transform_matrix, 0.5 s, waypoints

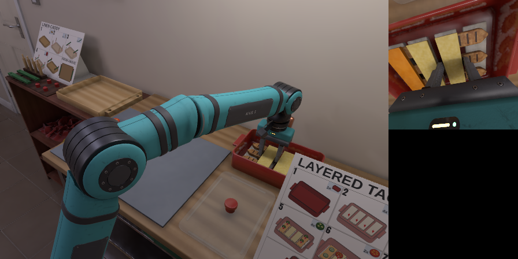R 829 45 45, 0 0 -100, -37 93 0, 49. Camera 208 -360 620, 48 67 -57, 82 -56 3
matrix: -0.930 -0.369 0.003 0.829 -0.369 0.930 0.000 0.045 -0.003 -0.001 -1.000 0.045; gripper: 0.049

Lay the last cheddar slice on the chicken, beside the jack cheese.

matrix: -0.929 -0.369 0.003 0.829 -0.369 0.929 0.000 0.045 -0.003 -0.001 -1.000 0.075; gripper: 0.048
